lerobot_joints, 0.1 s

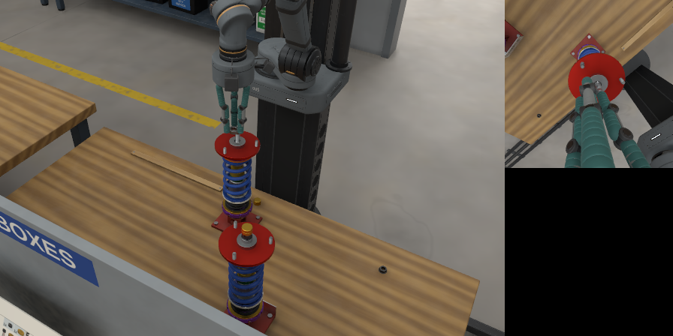R joints -50 54 14 87 -28 95 -30, 501 102 389, 1 1 -100, -3 -100 -1, 25. Torso joints 766. Base. Camera 1411 663 1159, -67 -37 -65, -50 87 2
{"j1.pos": -50.4, "j2.pos": 54.2, "j3.pos": 14.2, "j4.pos": 86.6, "j5.pos": -27.6, "j6.pos": 94.5, "j7.pos": -30.5, "grip.pos": 19, "t1.pos": 765.9, "forward.pos": 0.0, "left.pos": 0.0, "turn_left.pos": 0.0}

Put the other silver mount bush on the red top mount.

{"j1.pos": -48.5, "j2.pos": 55.2, "j3.pos": 12.8, "j4.pos": 88.0, "j5.pos": -28.2, "j6.pos": 94.6, "j7.pos": -33.4, "grip.pos": 16, "t1.pos": 765.9, "forward.pos": 0.0, "left.pos": 0.0, "turn_left.pos": 0.0}
